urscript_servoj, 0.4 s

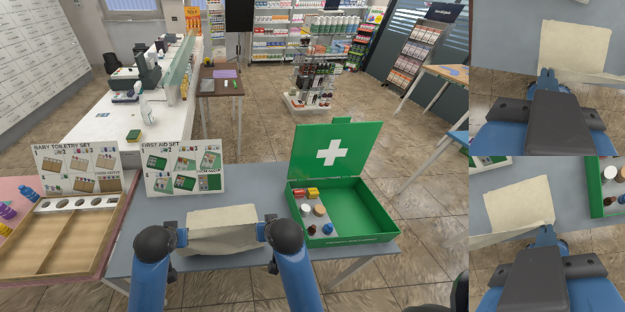R joints -21 -8 147 -11 -110 15, 401 -135 1039, 50 0 -87, 0 -100 0, 2. L joints -16 -8 147 -8 -111 11, 401 155 1034, 47 0 -88, 0 -100 0, 2. Torso joints 717. Base. Camera 113 -6 1649, 73 -6 -68, -8 -100 0
servoj([-0.3641, -0.1334, 2.5602, -0.1896, -1.9277, 0.2537]) # right
rq_move(250) # right
servoj([-0.2734, -0.1374, 2.5586, -0.1364, -1.9432, 0.1899]) # left
rq_move(249) # left
set_torso([0.717])
set_base([0.000, 0.000, 0.0000])

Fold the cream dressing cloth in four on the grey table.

servoj([-0.3686, -0.1425, 2.5714, -0.1954, -1.9276, 0.2579]) # right
rq_move(255) # right
servoj([-0.2791, -0.1426, 2.5691, -0.1453, -1.9475, 0.1903]) # left
rq_move(250) # left
set_base([-0.005, 0.000, 0.0000])
